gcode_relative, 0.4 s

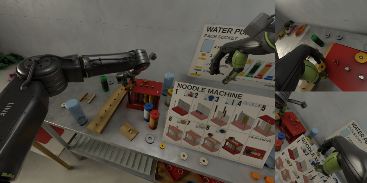R 423 -260 1181, 0 0 -100, 98 18 0, 34, tips 15 22 125, 24 72 126, 7 71 125, -10 40 66, -22 39 59. L 590 60 989, 0 -2 -100, -70 -72 1, 28, tips 16 -25 124, 24 -69 126, 7 -68 125, -10 -40 61, -21 -39 55. Base. Head 1 43. Camera 106 0 1404, 73 2 -69, 2 -100 0

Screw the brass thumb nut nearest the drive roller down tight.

T1 G91 G1 X0.0 Y0.0 Z0.0 A0.0 B0.0 C0.0 S34.3
T2 G91 G1 X-1.2 Y-0.8 Z0.7 A0.3 B0.2 C35.3 S27.8
T2 M100 (thumb) -1.1 0.6 0.0
T2 M100 (ring) 0.1 -0.7 2.3
T2 M100 (little) 0.2 -0.4 2.3
